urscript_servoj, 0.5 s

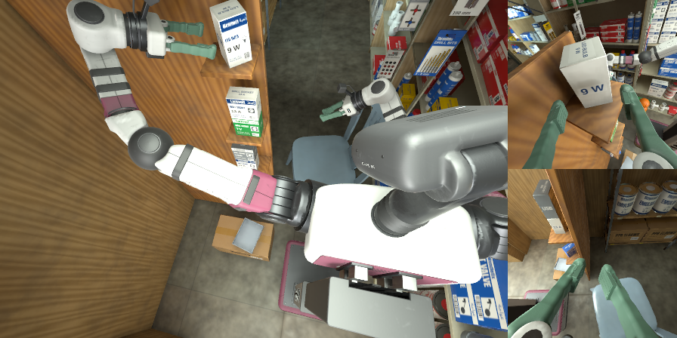R joints 57 -2 42 -127 82 -57, 540 104 1144, -1 75 -66, 95 -19 -23, 22. L joints 12 116 52 -11 100 -67, 354 425 1570, 51 -73 -45, -82 -57 0, 80. Torso joints 945. Camera -106 174 1888, 43 19 -88, 21 -97 -11
servoj([0.9957, -0.0359, 0.7342, -2.2108, 1.4274, -0.9928]) # right
rq_move(198) # right
servoj([0.2020, 2.0245, 0.9068, -0.1863, 1.7465, -1.1712]) # left
rq_move(51) # left
set_torso([0.945])

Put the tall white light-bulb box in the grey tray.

servoj([0.9947, -0.0362, 0.7357, -2.2106, 1.4277, -0.9927]) # right
servoj([0.1980, 2.0436, 1.1411, -0.1626, 1.5237, -1.1288]) # left
